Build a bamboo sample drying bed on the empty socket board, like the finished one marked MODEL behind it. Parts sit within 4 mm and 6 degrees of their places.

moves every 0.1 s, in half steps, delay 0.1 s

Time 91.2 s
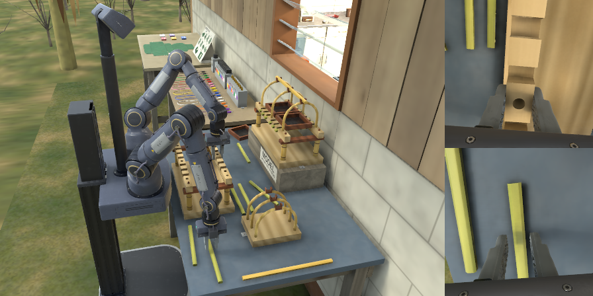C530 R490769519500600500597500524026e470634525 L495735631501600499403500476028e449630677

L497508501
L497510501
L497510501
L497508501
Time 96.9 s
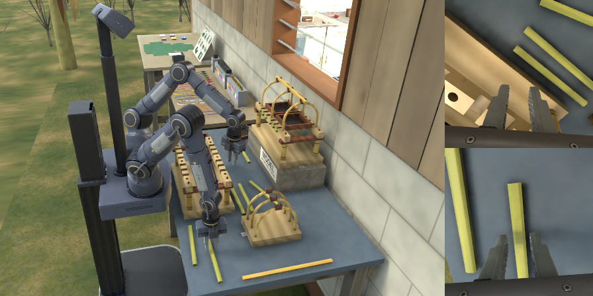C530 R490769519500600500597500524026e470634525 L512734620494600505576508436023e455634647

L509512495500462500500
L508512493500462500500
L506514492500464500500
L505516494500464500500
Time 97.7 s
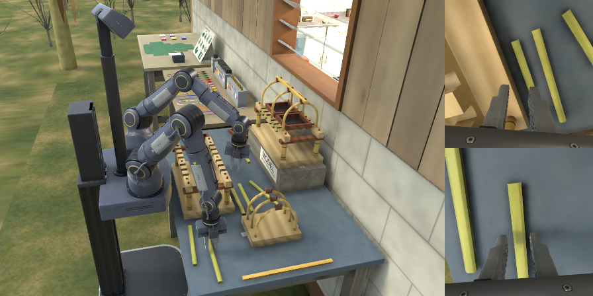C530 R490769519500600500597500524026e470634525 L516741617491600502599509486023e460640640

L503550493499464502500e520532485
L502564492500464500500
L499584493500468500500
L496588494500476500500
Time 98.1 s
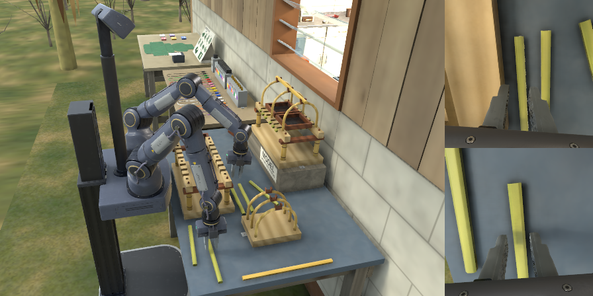C530 R490769519500600500597500524026e470634526 L517752615490599500599510513023e464646637

L495574497500486500500
L494550499
L496522500
hold
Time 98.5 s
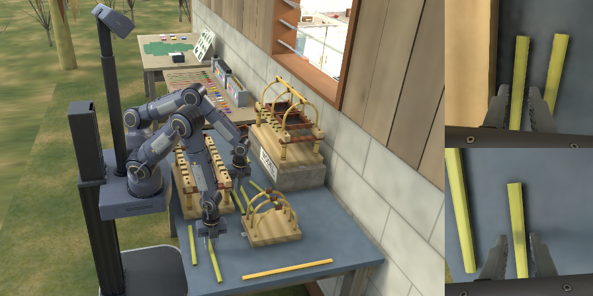C530 R490769519500600500597500524026e470634526 L516768614489599499596511525023e469655634

hold
L497510501498500499500
L498520499496500498500
L497526501
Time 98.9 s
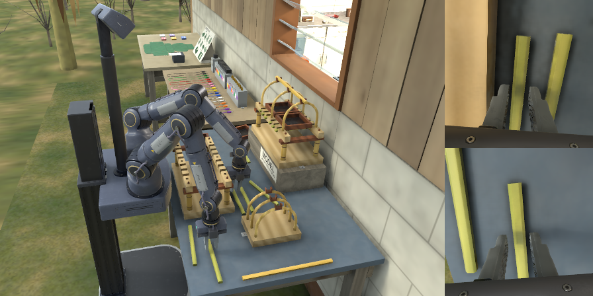C530 R490769519500600500597500524026e470634526 L516770614490599498596510525023e469656634

L496522500
L497514501
L497504501
hold
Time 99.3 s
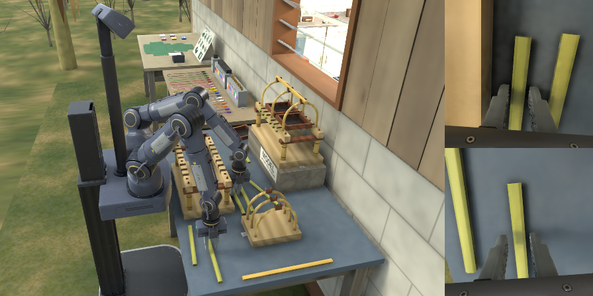C530 R490769519500600500597500524026e470634526 L516774613490599497596510525023e471659634

L497498501500500500477
hold
hold
hold
hold
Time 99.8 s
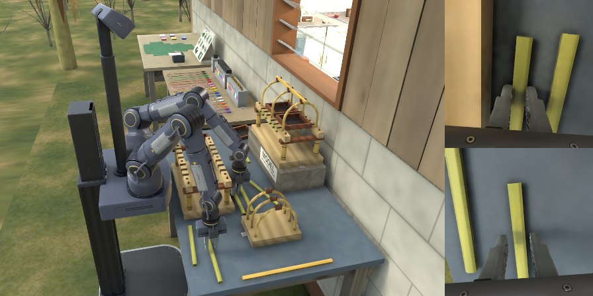C530 R490769519500600500597500524026e470634526 L516774613490599497596510525015e471659634

hold
L501474503
L503446504
L505418504
L505398504500504500500
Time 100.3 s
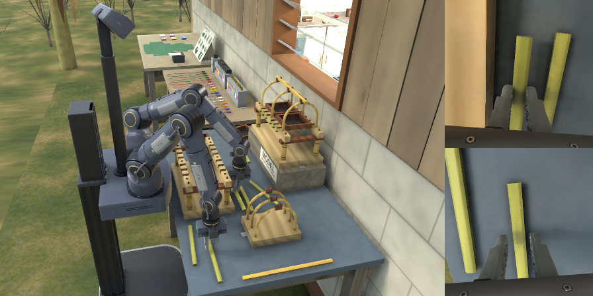C530 R490769519500600500597500524026e470634526 L517767614490599497596510525015e469656634

L504386506500508500500
L502388510500510500500
L497390512500514500500
L493390514500518500500
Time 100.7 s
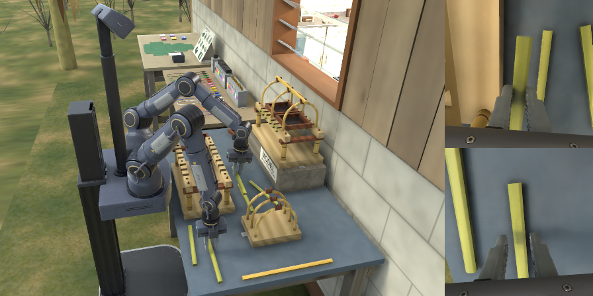C530 R490769519500600500597500524026e470634526 L518744615490600497598510519015e462644638

L485396517500526500500
L479408521500534500500
L473424520500538500500
L470446521500538500500
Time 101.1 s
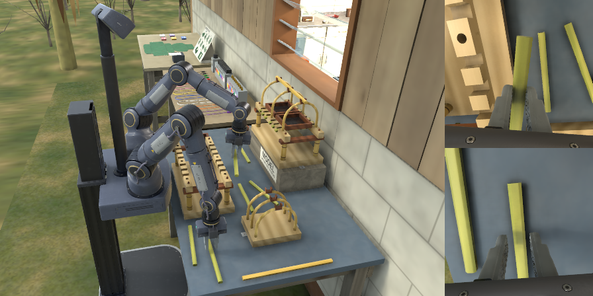C530 R490769519500600500597500524026e470634526 L515723619491600499600509498015e454633643

L470466521500538500500
L468478520499538502500
L466488520501538503500
L466494520500538500500
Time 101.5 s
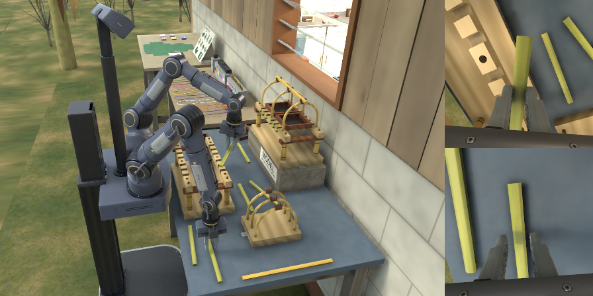C530 R490769519500600500597500524026e470634526 L508717623490599502595510470015e448627648

L466500521500538500500
L466506521500536500500
L465510519500536500500
L465510519500538500500e487488527
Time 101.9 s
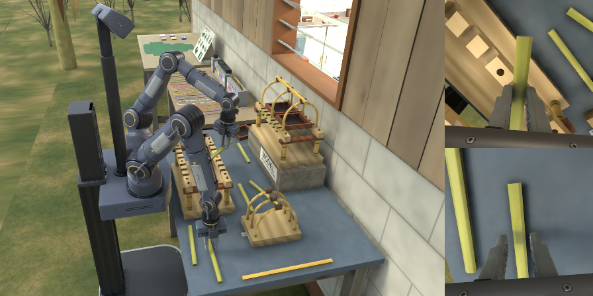C530 R490769519500600500597500524026e470634525 L502717627491599505583510445015e444624653

L465510519500538500500
L465512519500538500500
L465512519500538500500
L466512520500538500500
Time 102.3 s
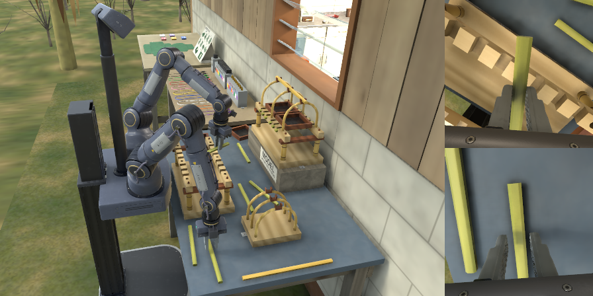C530 R490769519500600500597500524026e470634525 L495720630493599507564510424015e440621658

L466514521500538500500
L465516519500538500500
L465518519499538502500
L467522518499536502500
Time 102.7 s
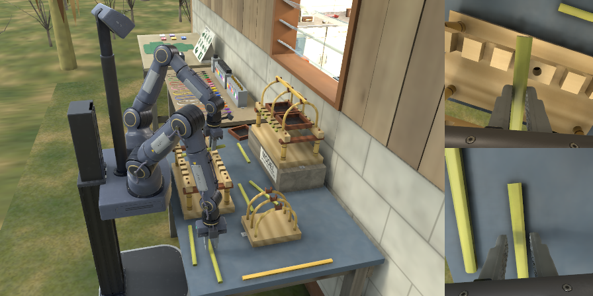C530 R490769519500600500597500524026e470634525 L488723634496600509540510409015e437619662

L475526515500526500500
L482528509500516500500
L489518504500508500500
hold
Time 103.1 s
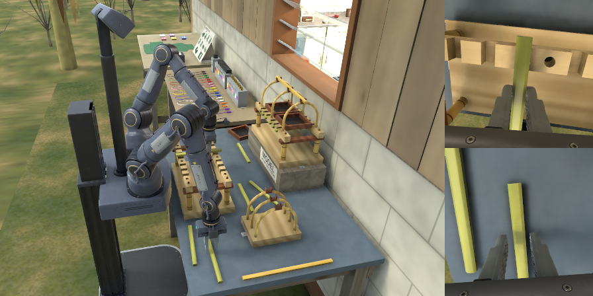C530 R490769519500600500597500524026e470634525 L483729636496599510524510403015e436619664

hold
hold
L499500502498500499500
L499502502496500498500
L496502503495500496500
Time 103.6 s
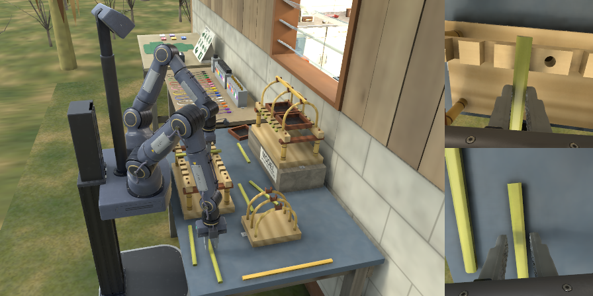C530 R490769519500600500597500524026e470634525 L483730636497600509523509403015e436619664

L496502503494500495500
L496504503495500497500
L497508501
L498510499
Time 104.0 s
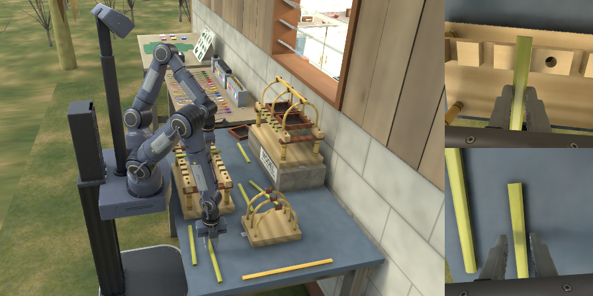C530 R490769519500600500597500524026e470634525 L483731637499600505524505403015e435619666

L497510501
L497510501
L496510503
L499510502
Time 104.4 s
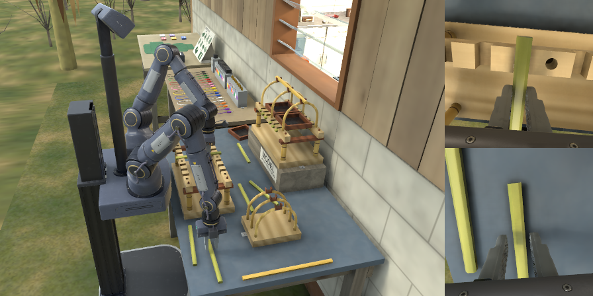C530 R490769519500600500597500524026e470634525 L483733636499600505523505403015e437620665

L499510502
L497510501
L496510503
L497506501
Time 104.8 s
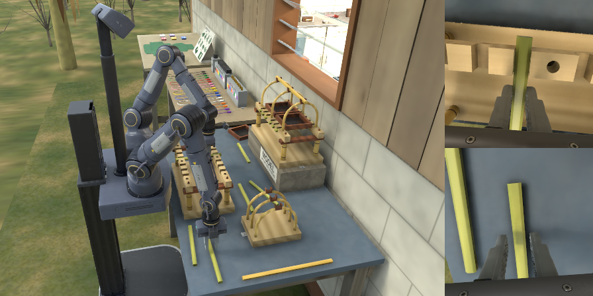C530 R490769519500600500597500524026e470634525 L483735636499600505524505403015e438620665

L497502501
hold
hold
R498510504 L497500501500500500510
R498522504 L497500501500500500509
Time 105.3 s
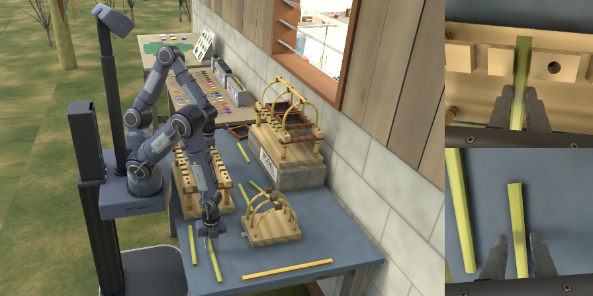C530 R490769519500600500597500524026e470634525 L483736636499600505524505403015e439621664

R496528503
R497524501
R497514501
hold
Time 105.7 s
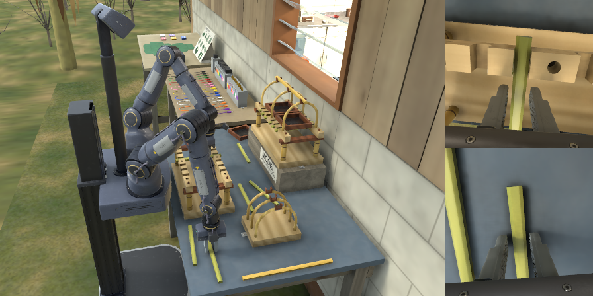C530 R490774519500600500597500524026e474639524 L483736636499600505524505403025e439621664

hold
R499498502500502500474
hold
hold
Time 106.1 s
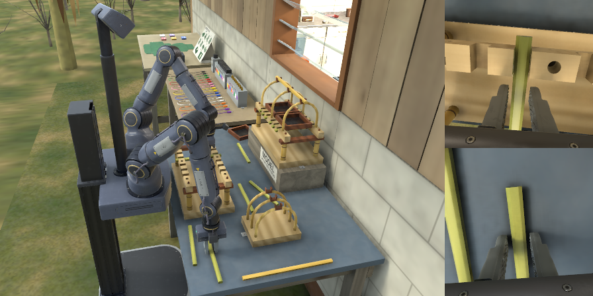C530 R490775519500600500597500523026e475639524 L483736636499600505524505403024e439621664

R497498501
hold
hold
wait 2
R497476505 L499474502
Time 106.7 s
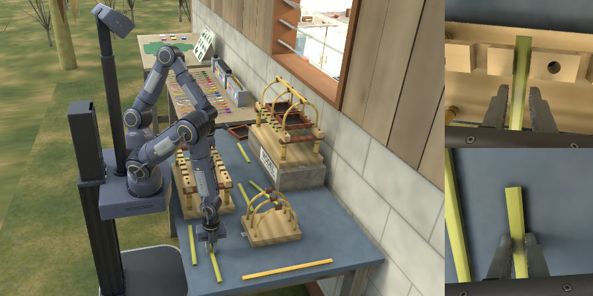C530 R490775519500600500597500523015e475639524 L483736636499600505524505403024e439621664

R498452513500506500500 L499448506500498500500
R498434537500518500500 L507426523499488497500
R498428561500528500500 L518424542496478498500
R498428574500534500500 L527448559496470498500
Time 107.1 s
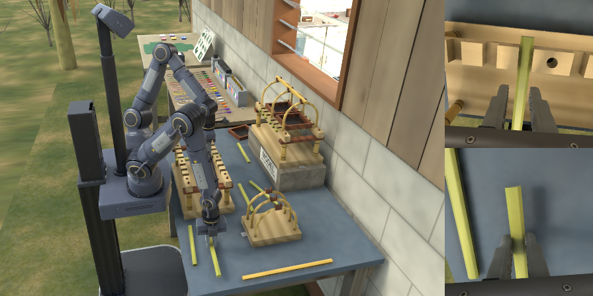C530 R490767523500600500598500517015e470632529 L484727638499600505527505404024e433618668

R498432574500536500500 L532480568498464499500
R498434574499538502500 L535504572498462499500
R499434577500536500500 L537518573496462498500
R499436577500536500500 L537526573497462496500
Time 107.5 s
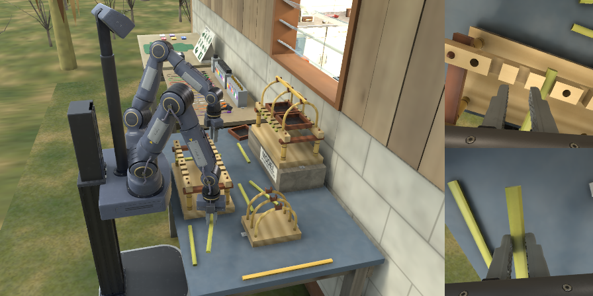C530 R490752538500600500600500491015e460621542 L491721652499600503550503413024e431618673

R498436574500536500500 L535532572497462496500
R498436574500536500500 L535538572497462496500
R497438576502536501500e448484511 L535540572497462496500
R499438577502538501500 L537544573497462496500
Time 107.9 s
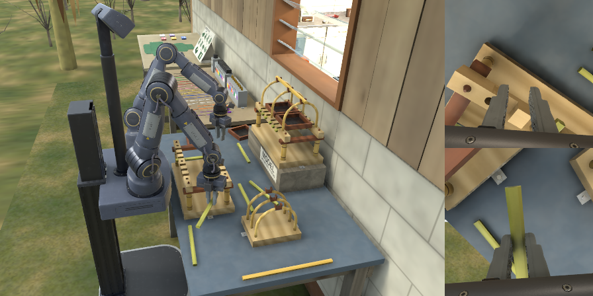C530 R490738554500600499594499465015e446614547 L499727667500600500572500431024e437621676

R500440575500536500500 L537544573498462495500
R500440575500536500500 L537546573500462496500
R497442576500538500500 L537548573500462496500
R498448574500538500500 L536548570498462495500
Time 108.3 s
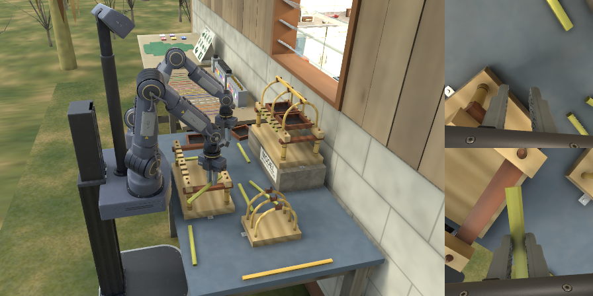C530 R490725570500600499581500441015e438612548 L507737683503600499589497454024e445628680

R498450574500538500500 L536548574498462495500
R498456574502536501500 L536550574500462496500
R498462574502536501500 L537550573500462496500
R498472574500536500500 L537550571500462496500
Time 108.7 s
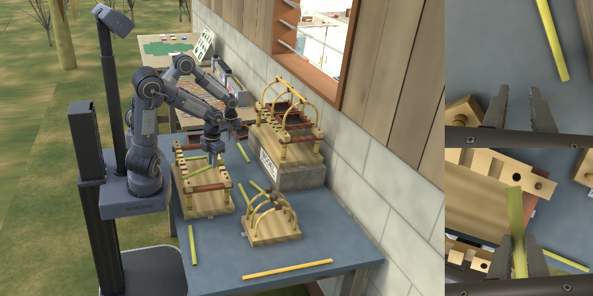C530 R490715586500600499562500421015e436612551 L515748699506600499598494481024e454638685

R497482576501536498500e500498562 L537552573500462496500
R497504572501536498500 L537556573502462496500
R498526570500536500500 L536556570503464495500
R498558556502528501500 L529550556503470495500
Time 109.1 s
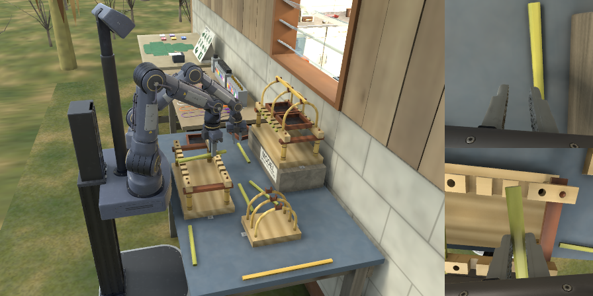C530 R490712602500600499539499408015e435611564 L523760714508600501599492509024e463651691

R499580535503518499500 L519538535502480496500
R498578514503510499500 L508522515
R498556504
R496528498 L498496499
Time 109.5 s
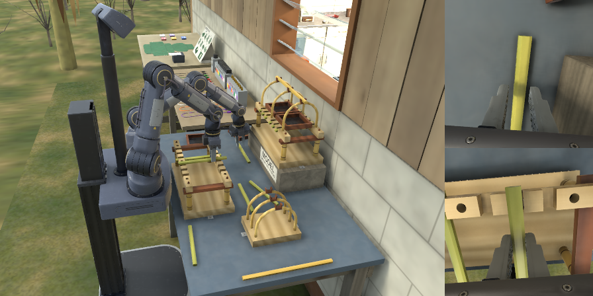C530 R490726611500600500524500403015e441614579 L528769723510599503596490525024e467661693

R497508496500500500500 L499496497500500500500
hold
hold
hold
hold
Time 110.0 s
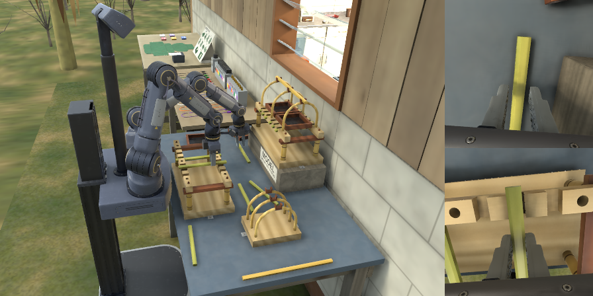C530 R489730611500600500524500403015e443615582 L528769723510599503596489525024e467661693

R499498497
L499498497
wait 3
R497502496
R498504495
R498508495
R497510496
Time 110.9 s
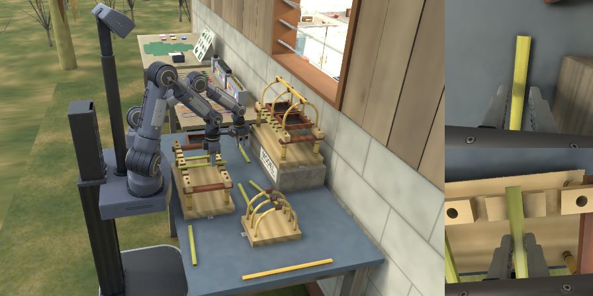C530 R490730611500600500524500403015e443615582 L528769723510599503596489525024e467661693

R499510497
R499510497
R498510499
R498510499501500498500
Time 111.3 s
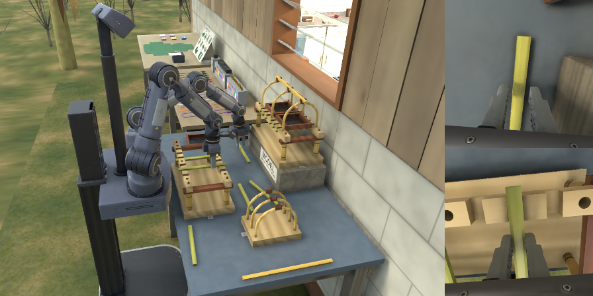C530 R489733611500600500524500403015e444616583 L528769723510599503596489525024e467661693

R499510497
R499510497
R498510499
R498510499
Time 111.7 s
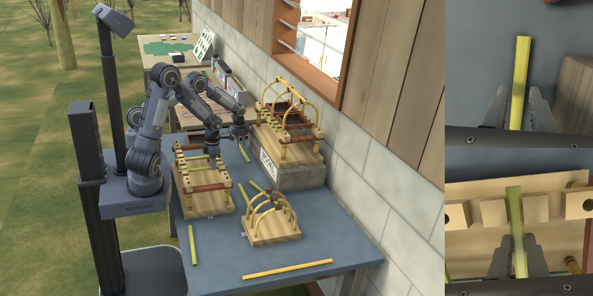C530 R490735611500600500524500403015e446617584 L528769723510599503596489525024e467661693

R497508496
hold
hold
R499500497500500500510 L501510498
R499500497500500500509 L501522498498500499500
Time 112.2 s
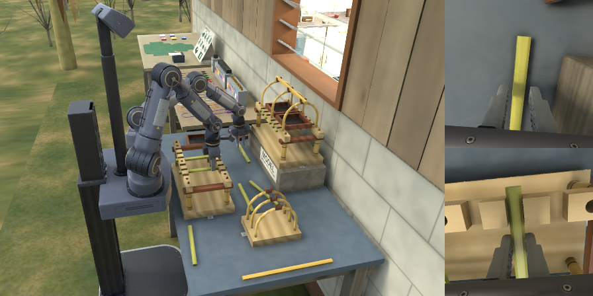C530 R490736611500600500524500403015e446617585 L528769723510599503596489525024e467661693

L501528498
L503522499
L501514498
R496498498
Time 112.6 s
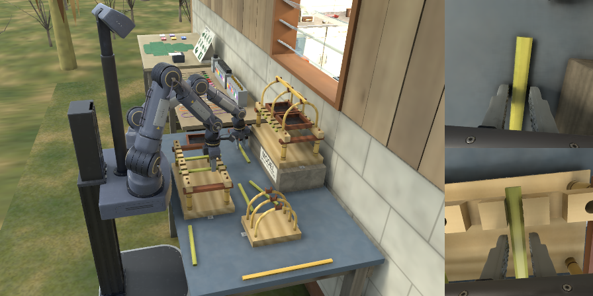C530 R490737611500600500524500403024e446617585 L529774723510599502596489525024e469665694

hold
R498498499 L498498499501500498476
hold
hold
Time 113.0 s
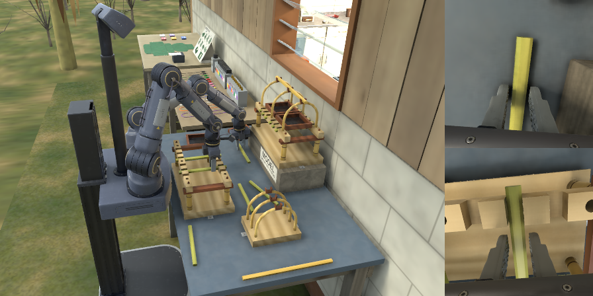C530 R489736611500600500524500403024e446617585 L529775723511599502596489525024e469666694

hold
hold
hold
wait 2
R499476497 L496474498
